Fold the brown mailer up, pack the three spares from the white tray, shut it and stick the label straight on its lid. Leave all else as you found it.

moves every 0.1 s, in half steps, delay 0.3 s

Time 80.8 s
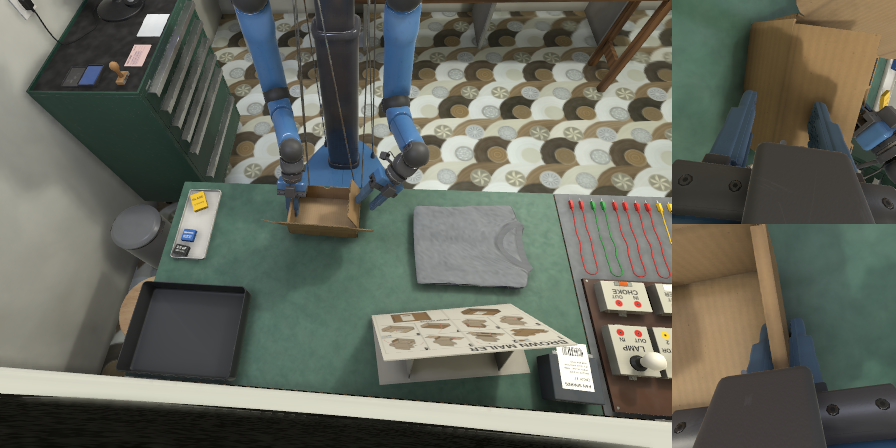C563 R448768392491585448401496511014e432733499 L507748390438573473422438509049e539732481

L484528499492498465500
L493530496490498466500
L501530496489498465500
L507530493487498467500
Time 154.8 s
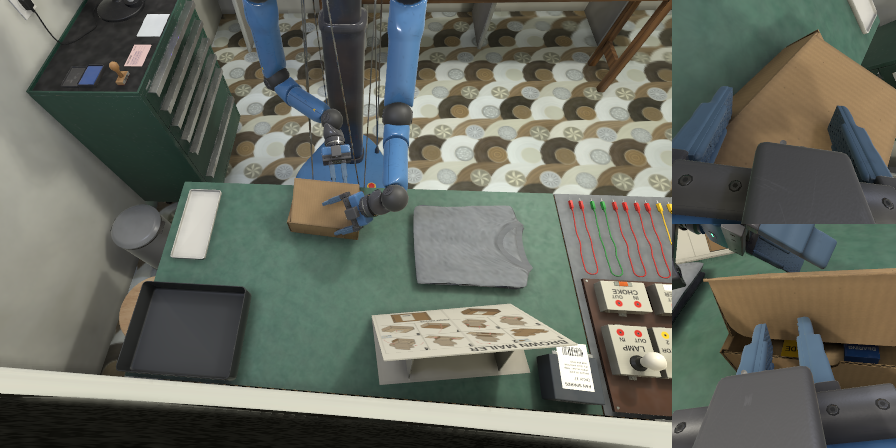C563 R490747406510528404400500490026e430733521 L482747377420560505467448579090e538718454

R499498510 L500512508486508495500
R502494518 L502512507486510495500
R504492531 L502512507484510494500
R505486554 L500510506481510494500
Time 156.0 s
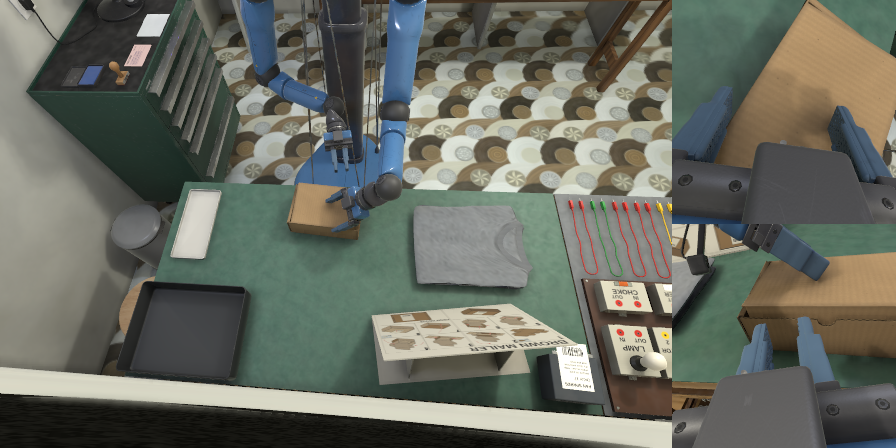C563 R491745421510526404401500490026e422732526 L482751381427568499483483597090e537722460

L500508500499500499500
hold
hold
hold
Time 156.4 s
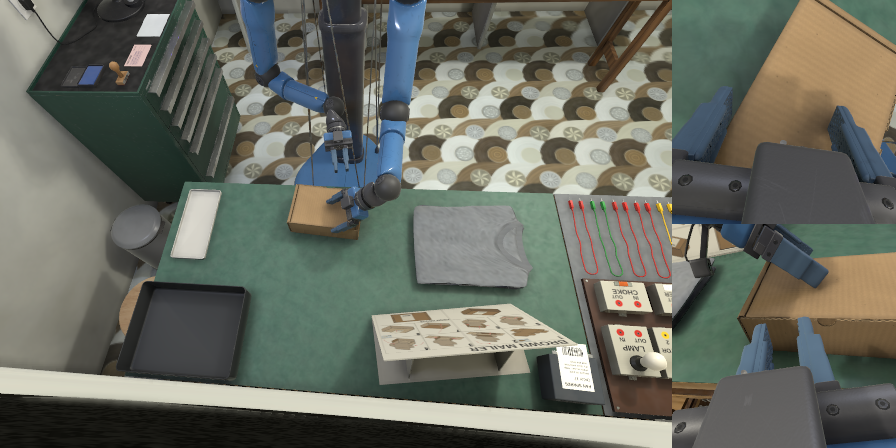C563 R491745421510526404401500490026e422732526 L482752381428569498485487598090e537722460

R474478498 L503484497
R447458495 L510464495
R428456480497500500500 L524452492496496502500
R419464466496500499500 L541452494494492503500
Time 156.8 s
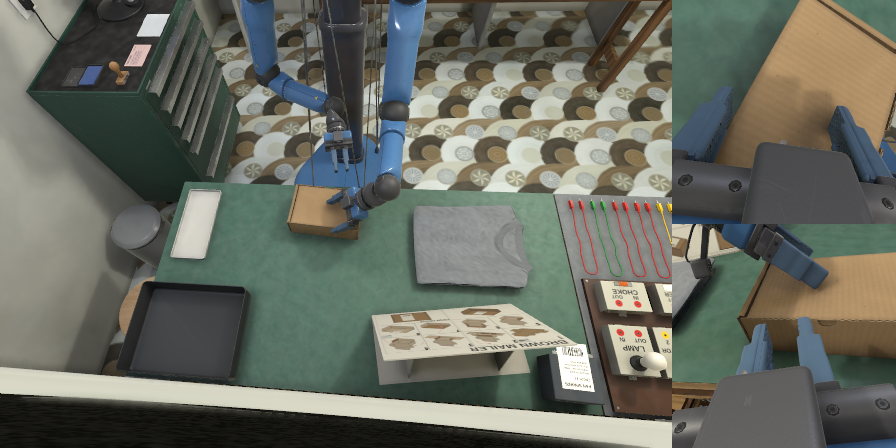C563 R491745421510526404401500490026e421731527 L482752381428569498485487598090e537722460

R413470458496502499500 L561456496490488505500
R412472454494502500500 L579460497488484508500
R413472453 L588466499486480509500
R412472454497502500500 L589468504485476511500
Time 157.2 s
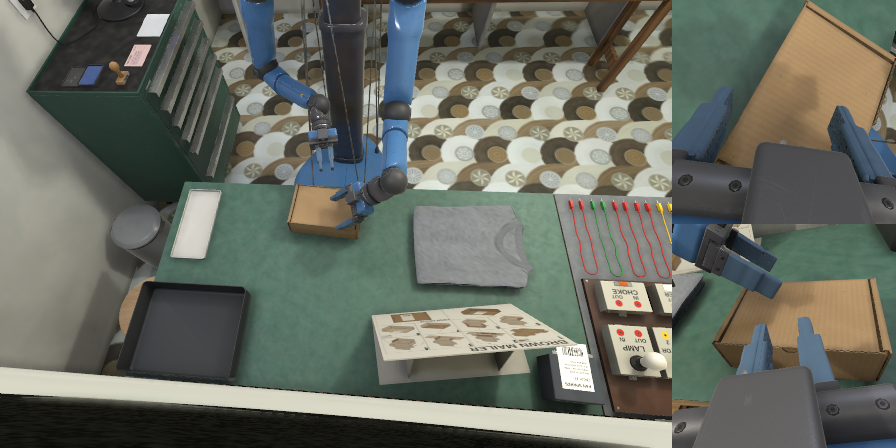C563 R474736415510525404401500490026e422730536 L489742379427568493481490598090e540723462

R410470453494502500500 L591474513486472512500
R408470453494502500500 L593478523488466513500
R408472456 L593482529486462515500
R408474461 L593488532488460516500
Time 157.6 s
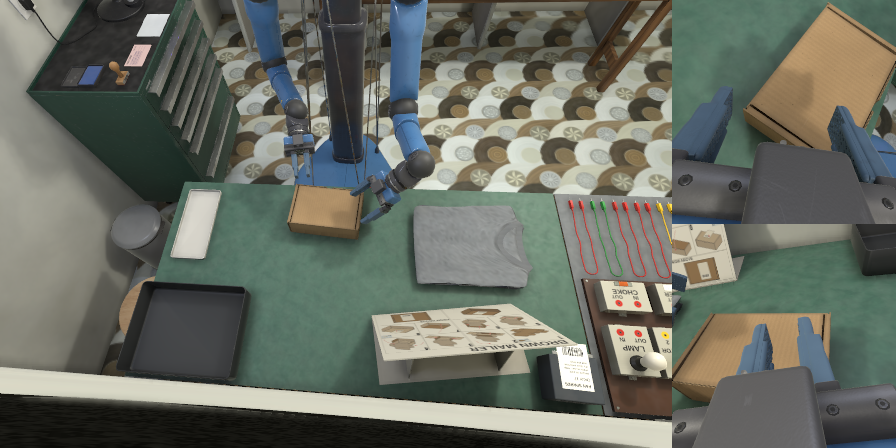C563 R455730405509522403400500490026e431730538 L509735380425561473465499594090e547728472

R404482483503502500500 L593490534489458515500
R403490508508502500500 L595488536492456512500
R407496533516502501500 L595488536497458506500
R411502552520502502500 L595488536503458503500
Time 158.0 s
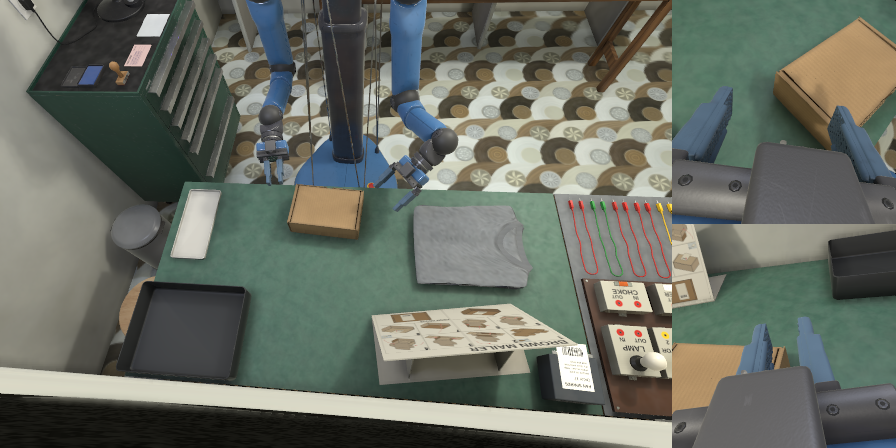C563 R432724396509521403400500491026e438732530 L532731388433548444437502577090e547732491

R413506559521502503500 L596488534507456498500
R415508557523502502500 L596490532508458497500
R415508557523502502500 L596490532510458495500
R413508556523502502500 L589490530510460495500
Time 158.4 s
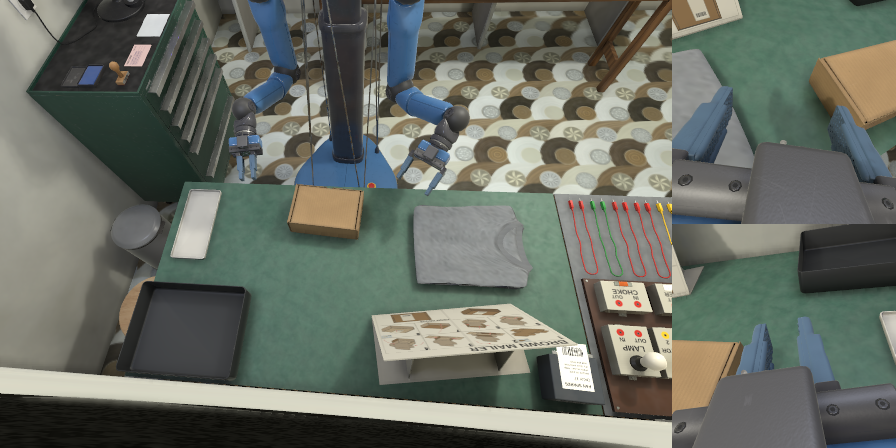C563 R414724404508531405400500492026e442732527 L550728395450546427417500556090e543733503

R413508556523502502500 L555494520507474495500
R419506553521502501500 L519500506
R450506533514502499500
R483504512
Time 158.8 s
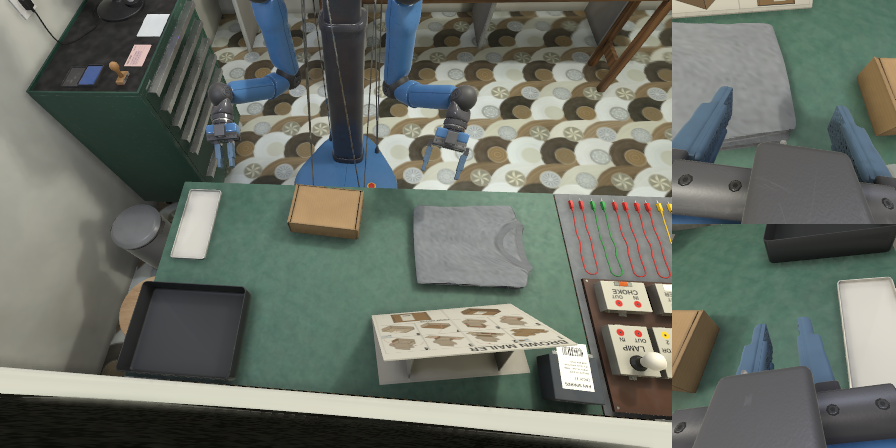C563 R395725416506546411400499493026e440733519 L570726402474552419405500530090e541733505

L501500499
hold
hold
hold
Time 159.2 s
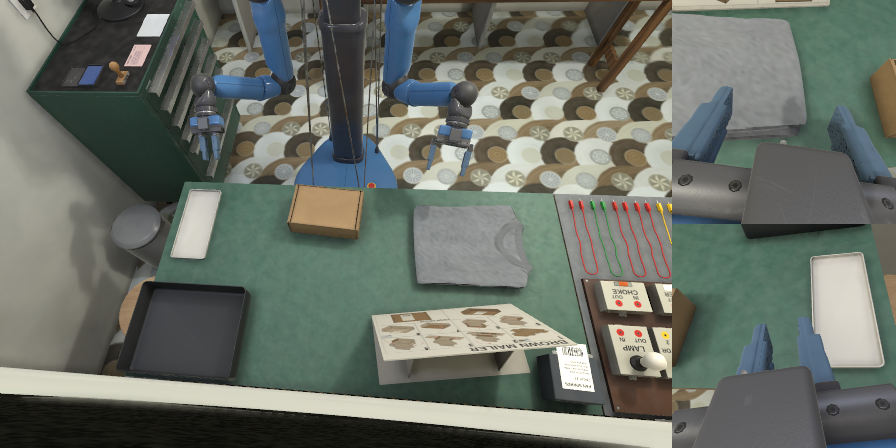C563 R386726422506553415400500493026e437733516 L571726402476553419404500528090e542733505

hold
L499500499
R500500500
hold
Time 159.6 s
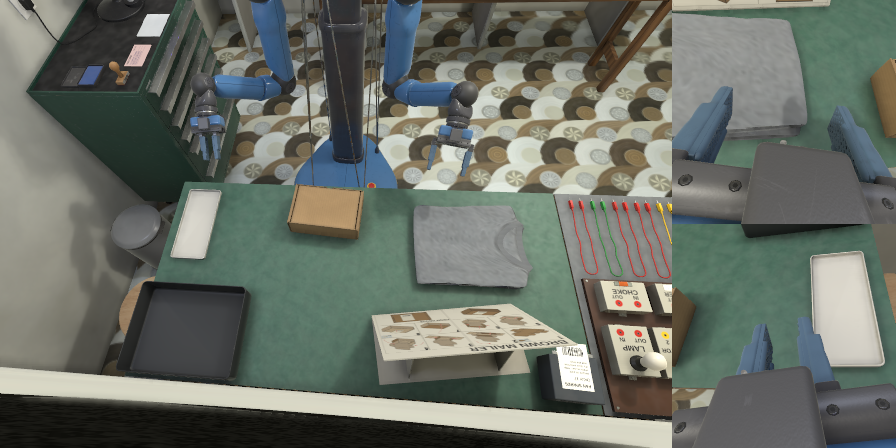C563 R387726422506553415400500493026e437733516 L571726402476553419404500528090e542733505

hold
B500502499
B500506496
B499513492
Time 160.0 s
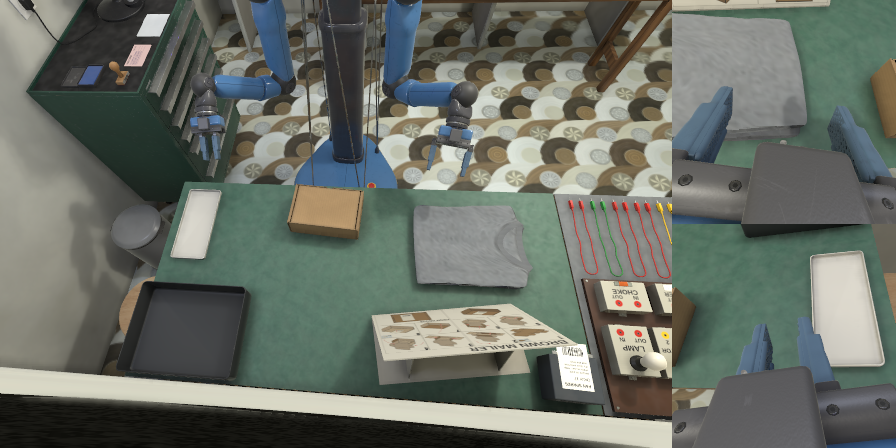C563 R387726422505553415400500494026e437733516 L571726402476553419404500528090e542733505

B498520488
B497526483
B497532479
B496538476
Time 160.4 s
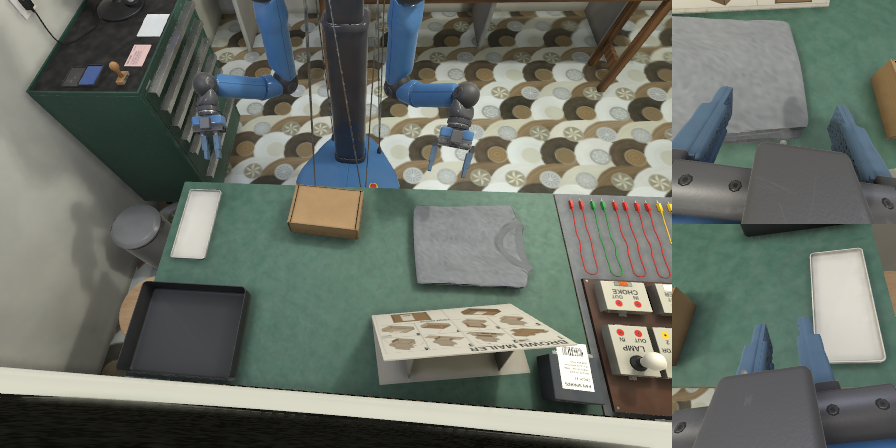C563 R389726425504553415400500496026e442733517 L572726400475553419405501530090e546733504

B496543473
B496546470
B496550468
B495553466
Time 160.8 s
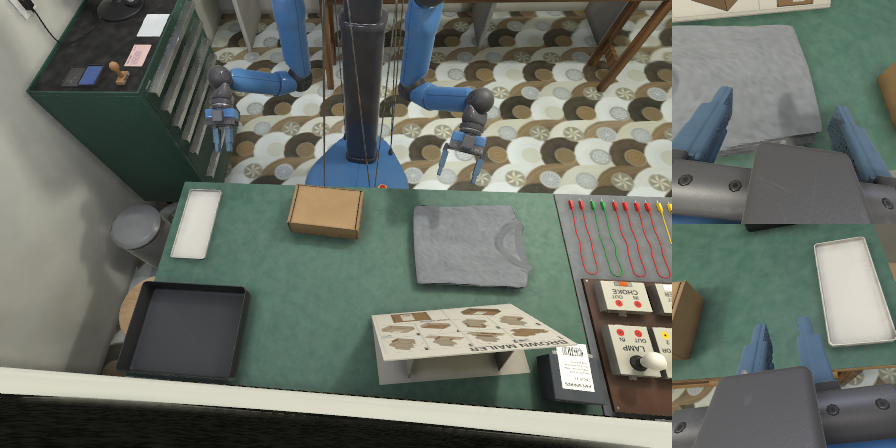C563 R400726433497553415400500504026e458733521 L580726393468553422408500538090e561733500

B495556465
B496556464
B496557464
B495556464
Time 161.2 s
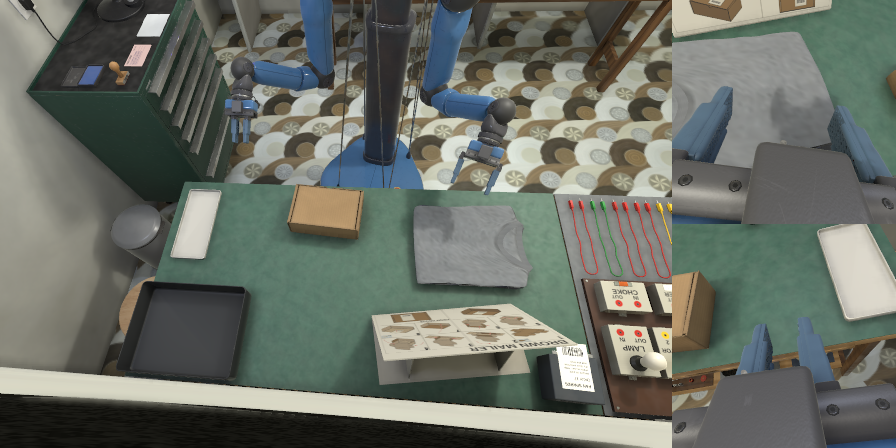C563 R412726441489553416401500513026e480733523 L588726385461553425411500547090e580733492

B495555465
B496552466
L499500501 B496550468
B496546471
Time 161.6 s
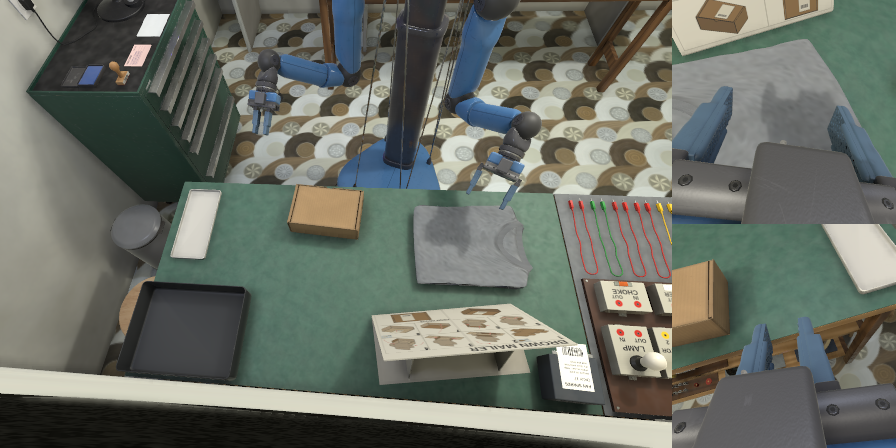C563 R428726449479553418403500524026e505733523 L597726374453553430417500556090e600733481

B496541473
B496536476
B497531480
B498525485
